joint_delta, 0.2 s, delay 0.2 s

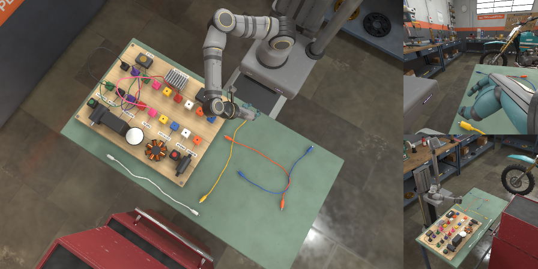R joints 62 71 81 97 -16 86 -42, 358 60 96, -70 9 -71, 13 99 0, 16, tips 13 19 104, 13 59 105, 5 37 62. Torso joints 531. Base. Camera 787 75 1159, -20 -12 -97, -53 85 0

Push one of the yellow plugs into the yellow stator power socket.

R494528460506471471474501t500500500m500500499 B500500500
